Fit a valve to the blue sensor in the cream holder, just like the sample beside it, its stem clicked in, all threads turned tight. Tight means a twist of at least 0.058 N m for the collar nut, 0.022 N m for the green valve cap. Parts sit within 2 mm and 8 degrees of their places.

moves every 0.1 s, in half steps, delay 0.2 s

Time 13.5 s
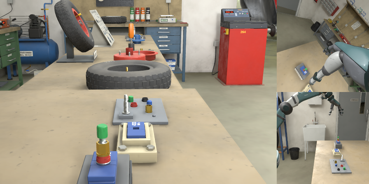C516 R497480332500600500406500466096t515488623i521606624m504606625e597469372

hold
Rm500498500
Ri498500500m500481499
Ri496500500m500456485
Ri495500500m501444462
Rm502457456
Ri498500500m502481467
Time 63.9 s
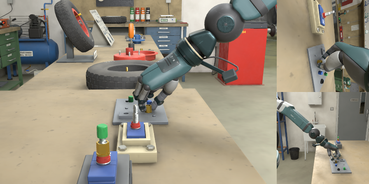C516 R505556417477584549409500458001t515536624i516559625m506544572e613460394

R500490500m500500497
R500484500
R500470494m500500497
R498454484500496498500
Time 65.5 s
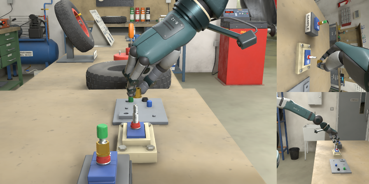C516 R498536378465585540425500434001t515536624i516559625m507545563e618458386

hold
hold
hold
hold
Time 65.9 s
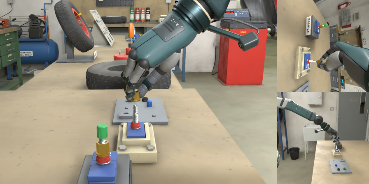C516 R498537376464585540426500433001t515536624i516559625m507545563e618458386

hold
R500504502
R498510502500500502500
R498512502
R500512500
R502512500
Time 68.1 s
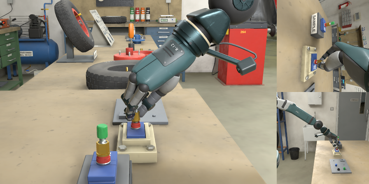C516 R498545376464584540426500433001t515536624i516559625m507545563e614459385

R492500506460548474500
R492500508446568472500
R492500510438580476500t503510497
R496502510438586484500
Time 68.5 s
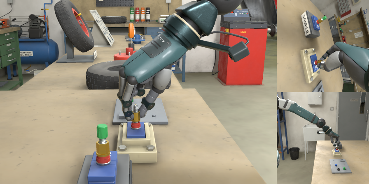C516 R498545376489597523408499461001t514536624i516558625m507545563e610460386

R500504510436586496500
R504506510438584504500
R506506508442572512500
R506508508452558516500
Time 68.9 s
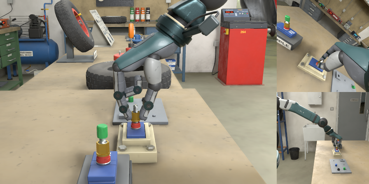C516 R498546376495598481402499521001t514536624i516559625m507545563e611460387

R504506506470534512500
hold
R500502500498502500500
hold
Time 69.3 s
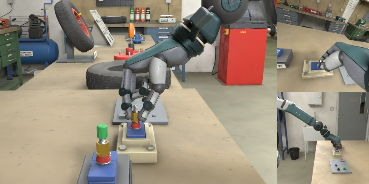C516 R498546377480590462412500547001t515536624i516559625m507545563e614459388

Rt502508498i501493498
R498502500504496498500t501503499i500498499
R496500500506492496500t500499500i500501500
R496500498512488494500t500497500i500503500
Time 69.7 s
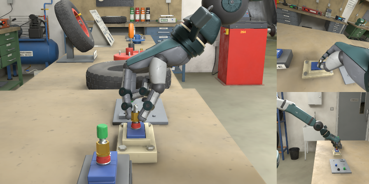C516 R498546377481591463411500546001t515535624i516559625m507545563e614459388

R496498496520478494500t500496500i500505500
R494496492540450490500
R494494490558424488500i499502500
R496494490556426494500m500498503
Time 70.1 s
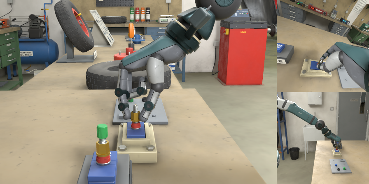C516 R498546377492597476404499528008t515531625i516563625m507545563e611460387

R500496492544438500500t500499500m500497505
R502496492538448504500m500499507
R502498492538448508500
R506500492544440516500m500500504
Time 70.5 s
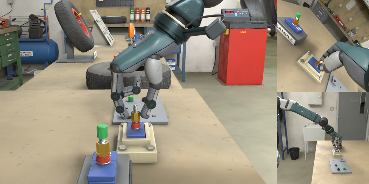C516 R498545376497599510402499480008t515530624i515564625m507542568e609461386

R508502490548436522500m500500502
R506502492534456518500m500500502
Rm500500502
hold
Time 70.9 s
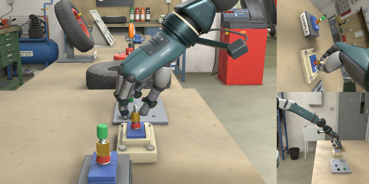C516 R498545376477591534417500444008t515530624i515564625m507543571e612460386

Rm499501502
hold
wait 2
R502500500508490506500t501505500i501495500
R504502500514482510500
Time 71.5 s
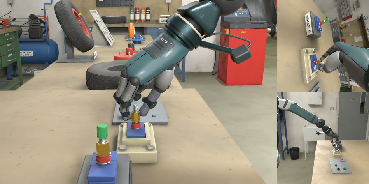C516 R498545376476591534418500443008t515530624i515564625m506543574e612460385

Rt500505500i500495500
R500500500498502498500t500505500i500495500
R496502500486516490500t500502499i500498499
R494502502476528484500t501506498i501494498m500500499
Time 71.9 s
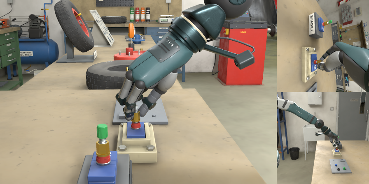C516 R498545376470587538422500437003t515534625i516560626m506543574e613459385

R492502506462548480500t502510496i502491496m500500497
R492500510450566478500t502511497
R494500510444576482500t502512496i501491497m500500497
R498502510442580490500t502511497m500500497
